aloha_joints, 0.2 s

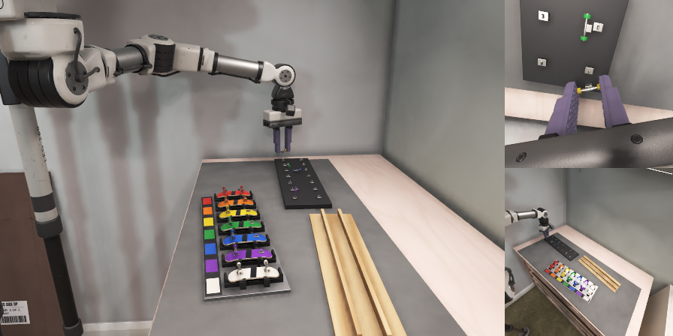R joints -69 96 105 69 78 78 75, 756 366 62, 1 0 -100, -96 -28 -1, 24. Torso joints 608. Base. Camera 500 -749 375, 13 94 -31, 99 -15 -2
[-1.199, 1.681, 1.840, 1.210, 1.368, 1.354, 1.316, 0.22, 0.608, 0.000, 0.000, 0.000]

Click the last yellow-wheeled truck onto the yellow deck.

[-1.249, 1.745, 1.828, 1.398, 1.350, 1.351, 1.039, 0.00, 0.608, 0.000, 0.000, 0.000]
